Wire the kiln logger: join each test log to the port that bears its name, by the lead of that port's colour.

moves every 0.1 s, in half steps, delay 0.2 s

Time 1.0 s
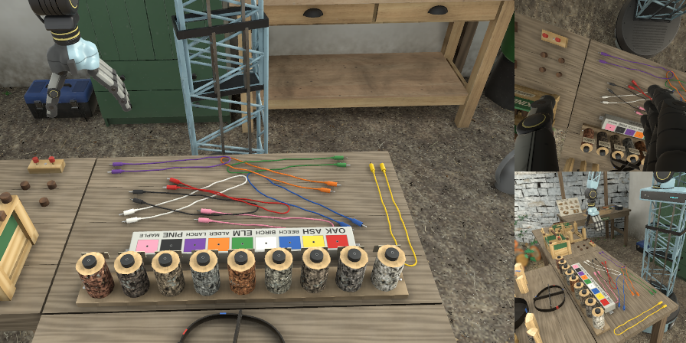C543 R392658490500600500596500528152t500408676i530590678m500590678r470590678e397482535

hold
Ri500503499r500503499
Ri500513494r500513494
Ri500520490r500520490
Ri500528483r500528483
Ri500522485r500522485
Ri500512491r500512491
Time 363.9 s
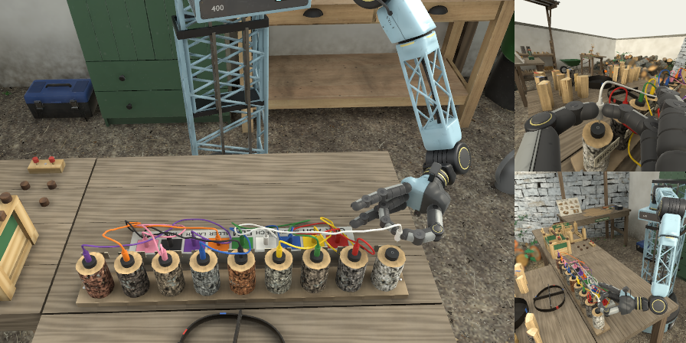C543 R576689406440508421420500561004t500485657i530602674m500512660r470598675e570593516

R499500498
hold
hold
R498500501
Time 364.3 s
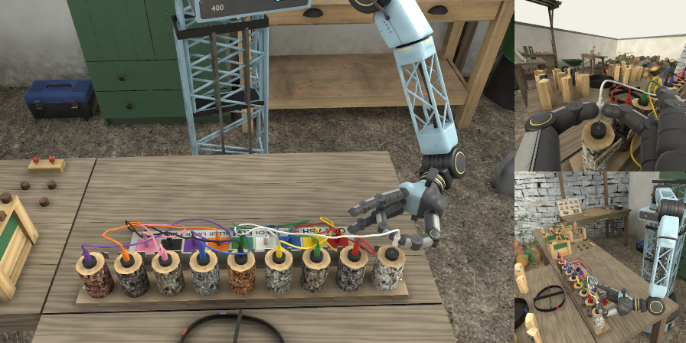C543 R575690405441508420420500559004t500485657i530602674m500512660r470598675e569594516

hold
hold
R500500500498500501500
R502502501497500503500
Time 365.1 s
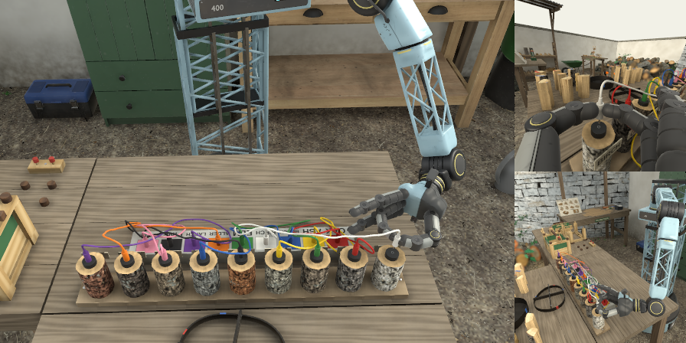C543 R575691405441505420419500559004t500485657i530602674m500512660r470598675e570597516

R498508499
R498510499
R497510497
R497510497
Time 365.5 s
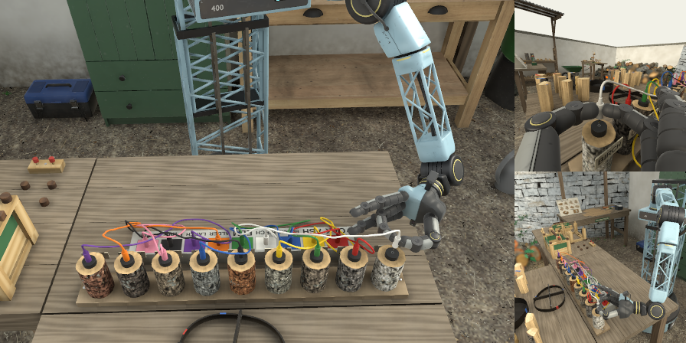C543 R575692405441500420420500559004t500485657i530602674m500512660r470598675e570602517

R499508498
R500506500
R501506502
R501510502
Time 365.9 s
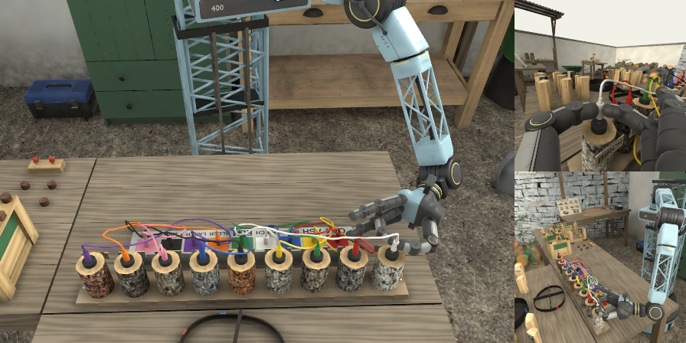C543 R575694405441500420420500559004t500485657i530602674m500512660r470598675e569604517

R500512500
R500514500
R501516502
R501518502
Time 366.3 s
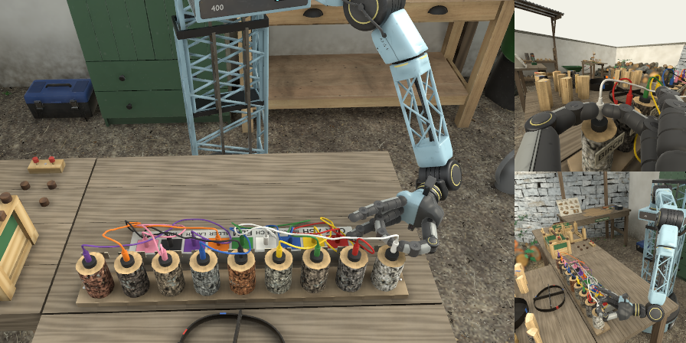C543 R575696405441500420420500559004t500486657i530602674m500512660r470598675e569606517

R500520500502500499500
R501520502
R501522502
R501528502
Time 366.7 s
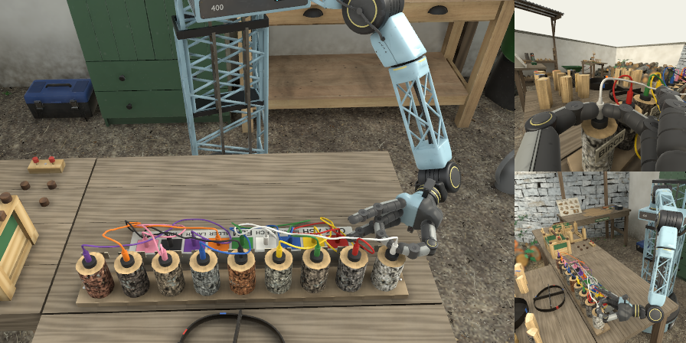C543 R575697405441500420420500559004t500486657i530602674m500513660r470598675e569608517

R501532502
R500502500
hold
hold
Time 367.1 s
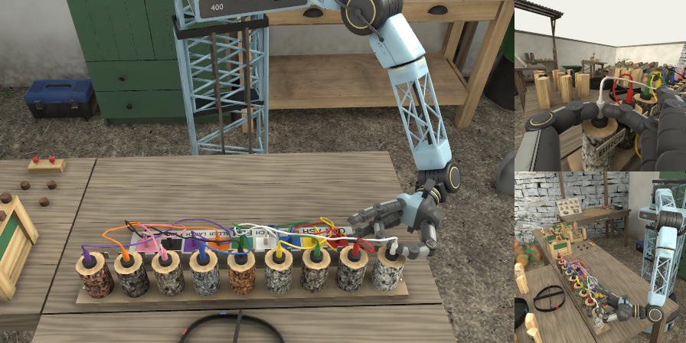C543 R575698405441500420420501559004t500486658i530602674m500513660r470598675e568609517

R502500499
hold
hold
R501496502
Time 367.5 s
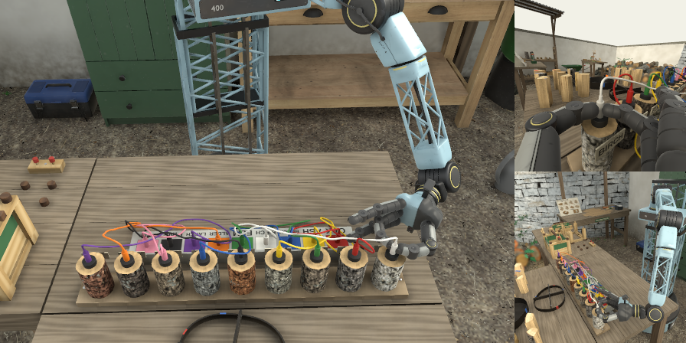C543 R575698405441500420420500559004t500486658i530602674m500513661r470598675e569608516

R501494502
hold
hold
R498500501t500521486i500499500m500467475
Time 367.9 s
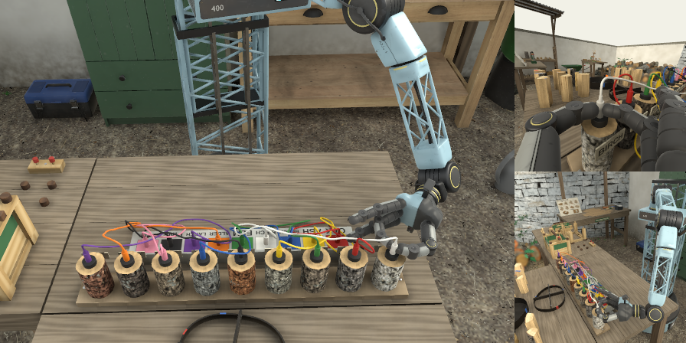C543 R575698405441501420420500559004t500486658i530602674m500513661r470598675e569607516

hold
hold
Ri500497501
R500498500t500513492i500498501m500478486
R501496502t500502499i500501500m500495498
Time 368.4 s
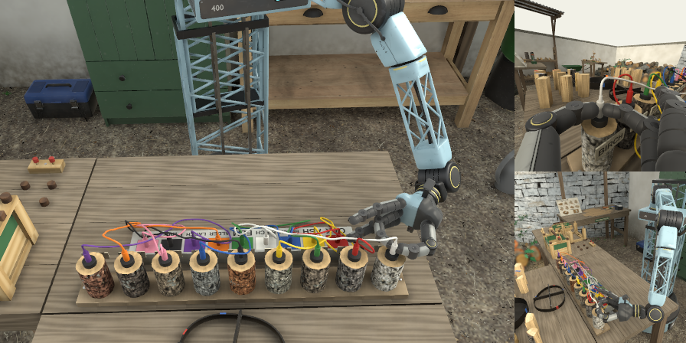C543 R575698405441500420420500559004t500486658i530600674m500513661r470598675e569607517

Rt500499500m500500501
R502496499m500501500
Rt500499500
Rt500498500m500501500
Rt500495500m500504500
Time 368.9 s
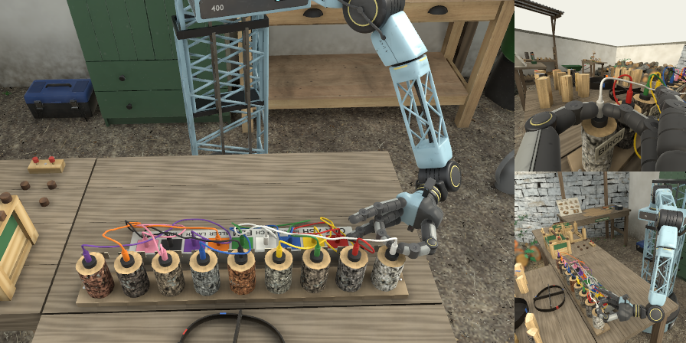C543 R575697405441500420420500559005t500485658i530601674m500513662r470598675e569607517

Rt500493500i500510493m500508499r500512493
Rt500491499i500517489m500512498r500515491
R498500501t500491500i500518487m500509499r500515490
Rt500494500i500513490r500513491
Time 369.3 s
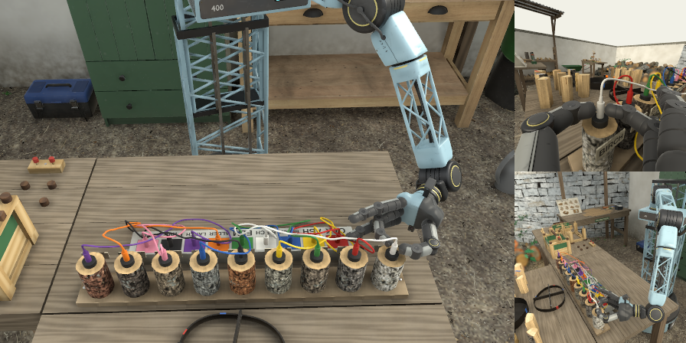C543 R575697405441500420420500559016t500480658i530605671m500519661r470604672e569607517

Rr500512491
Ri500507494r500509492
Rt500499500r500505495
Rr500504496
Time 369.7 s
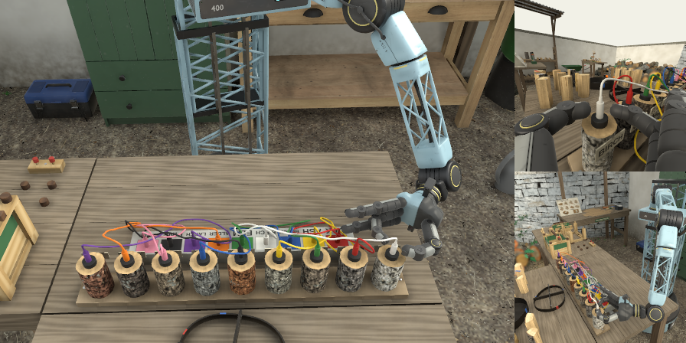C543 R575697405441500420420500559030t500473658i530617663m500526660r470621660e569607517

Ri500504496r500505496
Ri500503497
R501500502i500503497r500504496
R504498507i500504496r500501499
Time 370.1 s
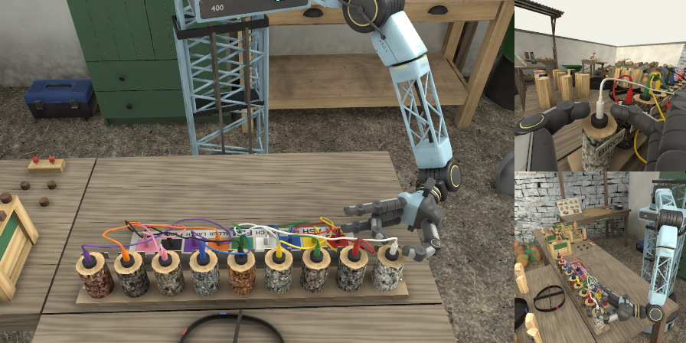C543 R575697405441500420420500559030t500472658i530622659m500526660r470622659e569607517

R514496519
R528488540
R549476567i500503497
R561454582
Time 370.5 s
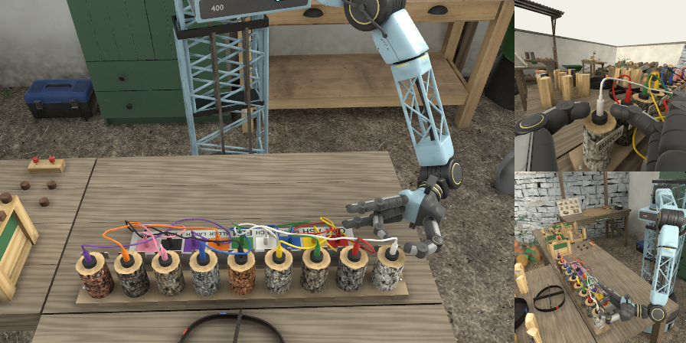C543 R577696408441500419419500559030t500472658i530622660m500526660r470625657e570606517

R561426582
R549404567i500503497
R531390543e518398534
R515398523e506410521
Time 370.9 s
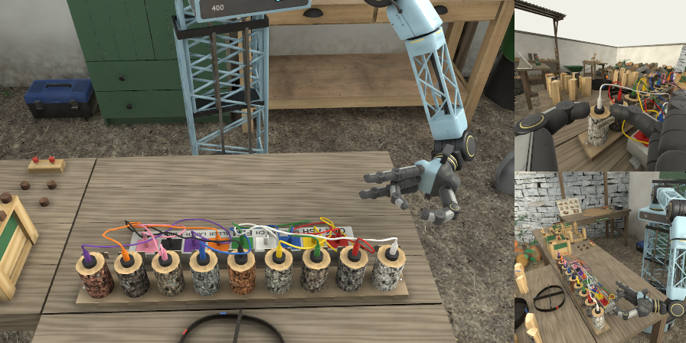C543 R589685424441500419419500559030t500472658i530621661m500526660r470624657e577594525

R507426510i500503497e499438511
R501458502
R499482498i500503497
Ri500503497
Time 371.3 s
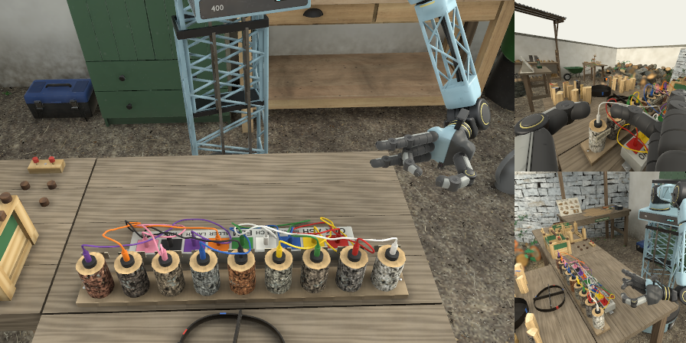C543 R593666429441501419419500559030t500472658i530619662m500526660r470624657e579575530

Ri500503497
Ri500503497
hold
hold
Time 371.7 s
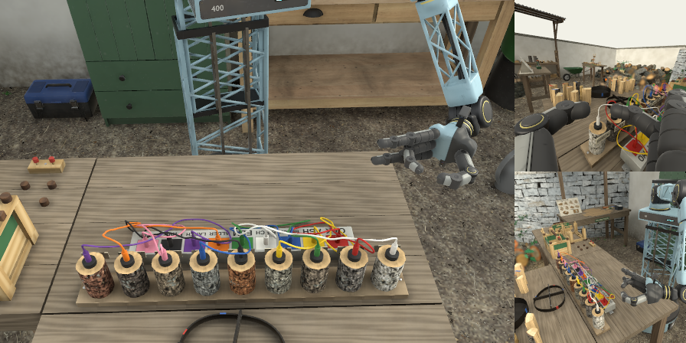C543 R593665429441500419419500559030t500472658i530617664m500526660r470624657e578573530

hold
Ri500506495
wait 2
Ri500505496
Ri500505496
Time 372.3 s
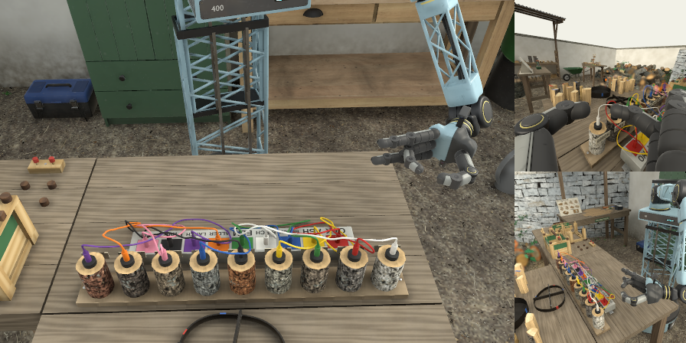C543 R593665429441500420420500559030t500472658i530618663m500526660r470624657e579574530

Ri500505496
Ri500504496
hold
Ri500503497
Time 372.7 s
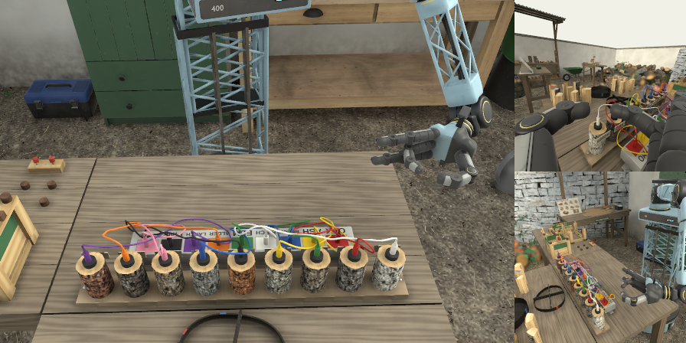C543 R593665429441500420420500559030t500472658i530623659m500526660r470624657e579574530

hold
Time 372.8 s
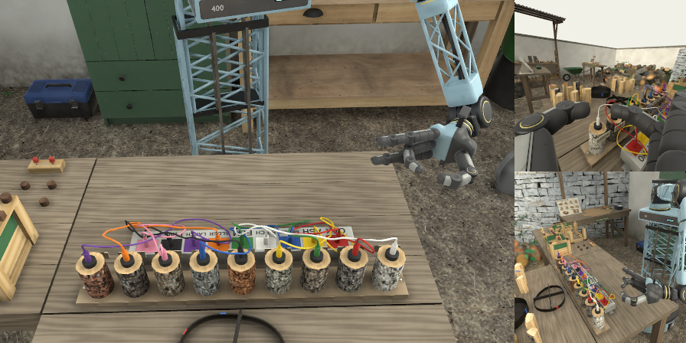C543 R593665429441500420420500559030t500472658i530622659m500526660r470624657e579574530

hold
Ri500504496
hold
hold
Ri500503497
hold
Ri500503497
hold
hold
Ri500503497
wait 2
Ri500503497
hold
Ri500503497
Ri500503497
Ri500503497
done
